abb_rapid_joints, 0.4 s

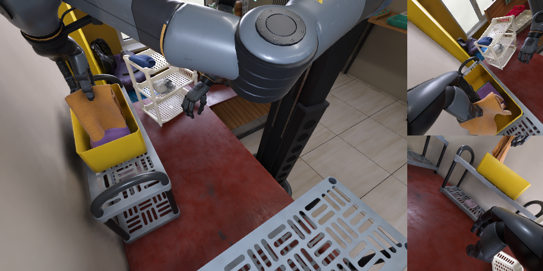R joints -4 55 -69 108 -50 -35 98, 334 -114 137, 18 12 -98, 92 34 21, 28, tips 17 24 123, 26 69 125, 6 69 124, -15 69 121. L joints 67 40 -49 83 87 -81 -33, 636 71 466, 1 21 -98, -14 97 20, 5, tips 15 -29 125, 24 -50 125, 6 -51 125, -13 -48 121. Torso joints 870. Base. Camera 500 534 743, -19 -63 -75, -94 33 -3
T_ROB_R: MoveAbsJ [-3.8,55.4,-68.8,108.3,-49.7,-34.7,97.9], vmax, fine, tool0;
T_ROB_R: g_MoveTo 28.2;
T_ROB_R: Set_thumb [16.7,24.4,123.4];
T_ROB_R: Set_index [25.5,69.1,124.5];
T_ROB_R: Set_middle [5.6,69.2,124.4];
T_ROB_R: Set_ring [-14.6,69.1,121.1];
T_ROB_L: MoveAbsJ [67.2,40.1,-49.0,82.6,86.5,-81.1,-32.6], vmax, fine, tool0;
T_ROB_L: g_MoveTo 4.9;
T_ROB_L: Set_thumb [15.1,-29.2,124.8];
T_ROB_L: Set_index [23.7,-49.7,124.7];
T_ROB_L: Set_middle [5.6,-51.4,125.4];
T_ROB_L: Set_ring [-12.6,-47.8,120.8];
Set_torso [870.4];
Set_base [0.0,0.0,0.0];

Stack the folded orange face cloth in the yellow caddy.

T_ROB_R: MoveAbsJ [-3.8,55.4,-68.8,108.2,-49.7,-34.6,97.9], vmax, fine, tool0;
T_ROB_R: g_MoveTo 28.7;
T_ROB_R: Set_thumb [16.7,24.5,123.4];
T_ROB_R: Set_index [26.0,69.5,124.1];
T_ROB_R: Set_middle [5.6,69.6,123.8];
T_ROB_R: Set_ring [-14.4,69.2,121.1];
T_ROB_L: MoveAbsJ [68.5,38.4,-49.5,78.7,86.0,-81.0,-34.5], vmax, fine, tool0;
T_ROB_L: g_MoveTo 0.0;
T_ROB_L: Set_thumb [18.6,-54.7,116.4];
T_ROB_L: Set_index [22.7,-36.9,119.7];
T_ROB_L: Set_middle [5.6,-44.3,122.1];
T_ROB_L: Set_ring [-13.0,-47.3,120.6];
